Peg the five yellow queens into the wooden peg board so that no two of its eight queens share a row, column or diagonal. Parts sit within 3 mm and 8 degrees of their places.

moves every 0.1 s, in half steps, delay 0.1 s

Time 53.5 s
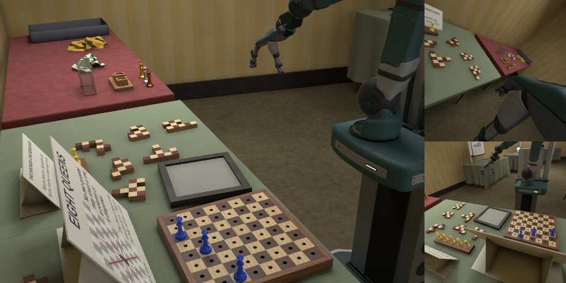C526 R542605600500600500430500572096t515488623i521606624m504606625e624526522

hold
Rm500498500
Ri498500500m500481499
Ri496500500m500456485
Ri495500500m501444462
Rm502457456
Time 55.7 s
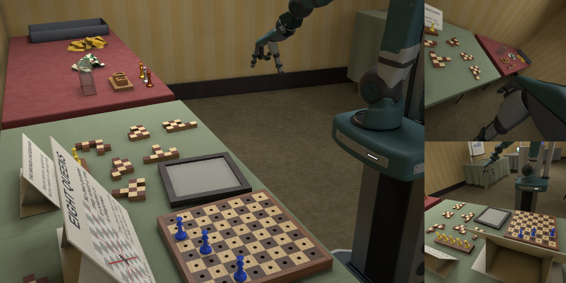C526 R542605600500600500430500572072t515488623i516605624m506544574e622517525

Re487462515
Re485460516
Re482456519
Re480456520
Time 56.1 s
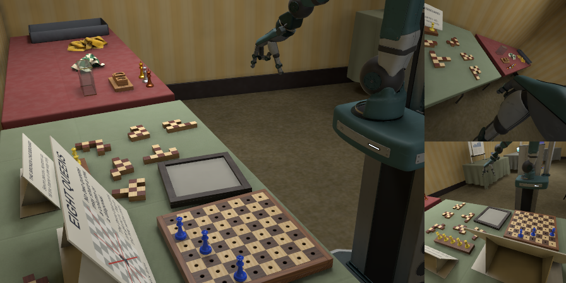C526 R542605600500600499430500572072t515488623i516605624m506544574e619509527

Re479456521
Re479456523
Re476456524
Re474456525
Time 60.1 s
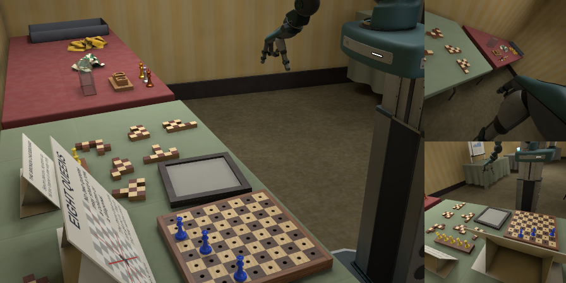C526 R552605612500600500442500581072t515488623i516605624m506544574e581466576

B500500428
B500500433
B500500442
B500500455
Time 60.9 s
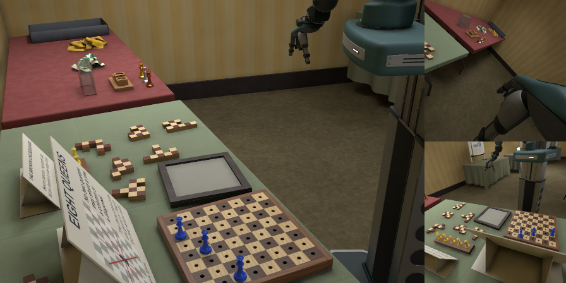C526 R574605630499600500466500594072t515488623i516605624m506544574e594466588

B539500501
B550500500
R496502502 B556500500
B555500500
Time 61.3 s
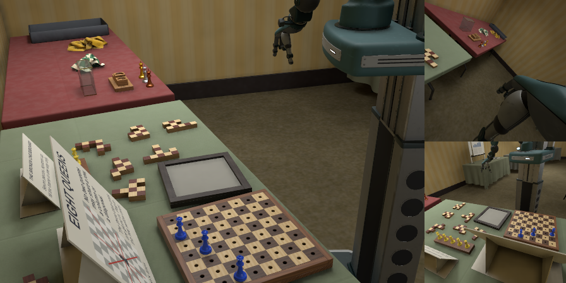C526 R557605630499600500466500594072t515488623i516605624m506544574e580465588

B547500500
B534500500
B518500500
B506500505
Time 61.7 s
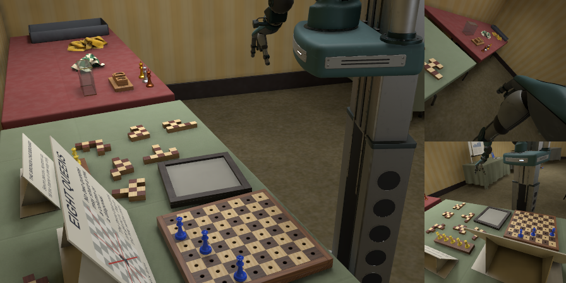C526 R539605630500600500466500594072t515488623i516605624m506544574e560466589

B500500518
B499500535
B499500551
R497500499 B500500563
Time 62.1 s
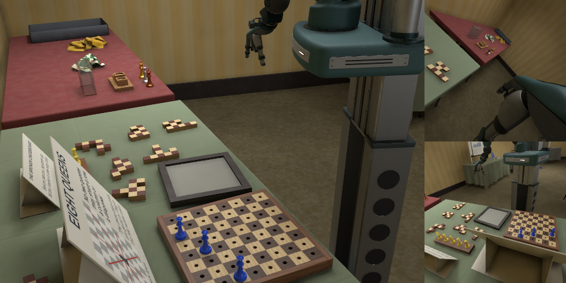C526 R533605627499600500460500592072t515488623i516605624m506544574e556465587

B500500570
R499500498 B500500572
B500500570
B500500563
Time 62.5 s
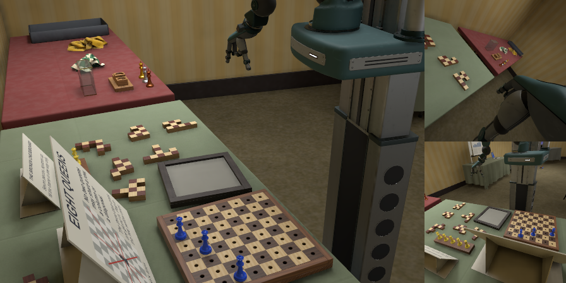C526 R517605613499600500442500582072t515488623i516605624m506544574e548466579

B500500552
B500500538
R501500502 B500500521
hold
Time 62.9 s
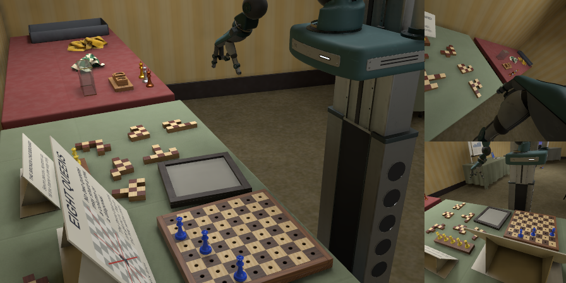C526 R508605603500600500432500573072t515488623i516605624m506544574e543466572

hold
hold
hold
R481506493500500504500t500505501i499495501 B500500500
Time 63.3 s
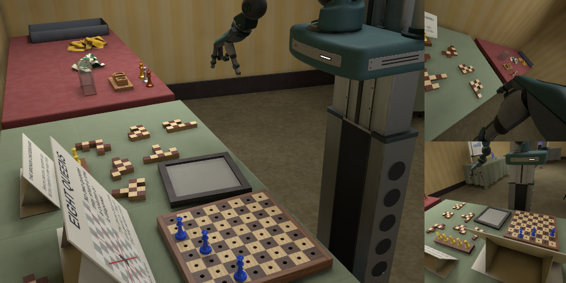C526 R508605602500600500431500573072t515488623i516605624m506544574e542466572

R458512486498500510500t500512501i499489501
R433518478495500513500t500513501i500488501
R416522470495500518500t500513500i500487500
R405524464494500520500t500512500i500487500
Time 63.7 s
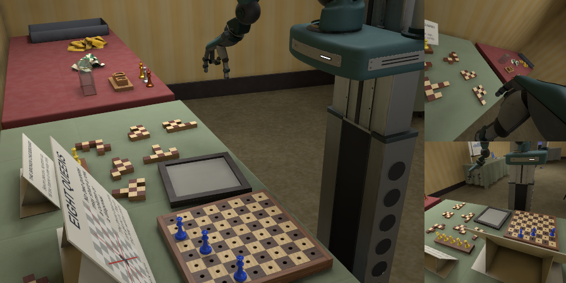C526 R498607599493600497431497573054t515500624i515594625m506544574e537468572

R400526464492500521500t500513500i500487500
R398528463490502522500t500514500i500487500
R399528462488502523500t500512500i500488500
R399528462488504523500t500510500i500488500
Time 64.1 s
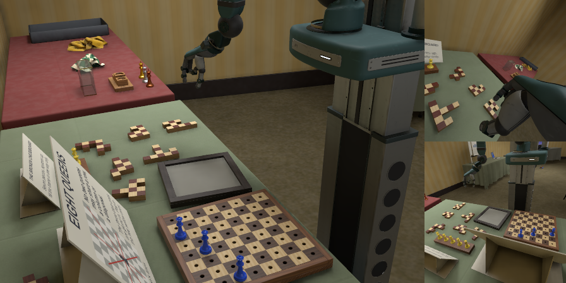C526 R477613592478597491432491573031t515515624i515578625m506544574e525477570

R399528462487504524500t500509500i500493500
R400526464486504522500t500508500i500495500
R400526464486504522500t500500499
R400528464484506523500t500508498i501488498m500500498
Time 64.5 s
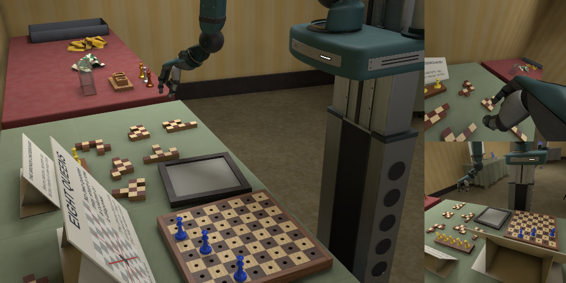C526 R456618584464591483436489576016t515525624i515569625m506543574e513487567

R400528464481506522500t500502499i500497499m501500500
R400528464481506522500t501511498i501491497m500500498
R399528467481506522500t500498501i500501501m500500501
R401530466480506520500t500504499i500494499m500500499
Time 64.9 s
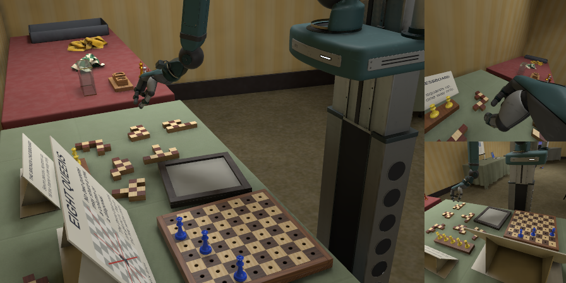C526 R435624576450582473441490580006t516531623i516561623m507544573e504499562

R401528466480506520500t499497501i499504501m500500501
R401528466480506520500t500497501i499505501m500500501
R403528470478506519500
R408528472480506518500t500498501
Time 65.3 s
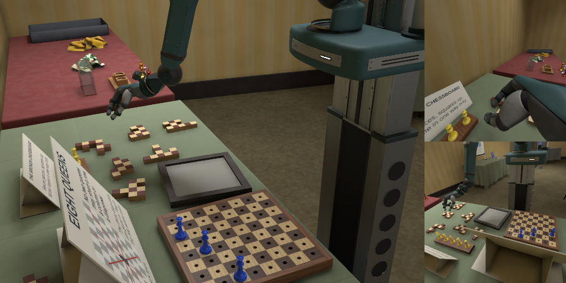C526 R416629569440572465444493583009t515530623i515562624m507543573e497514557

R418524474481504515500
R439518482485504511500i500501500
R460510490491502509500
R479504497495502504500
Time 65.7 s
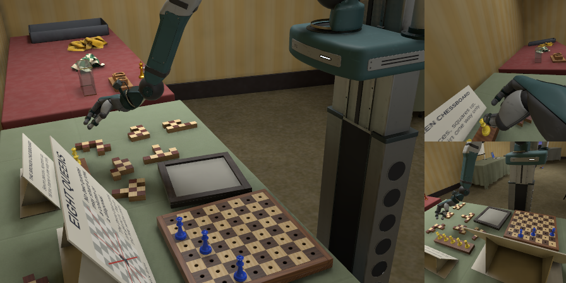C526 R399634563432560458448499585012t515527624i515566625m507543574e494528553

hold
hold
R501500502
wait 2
R501516502
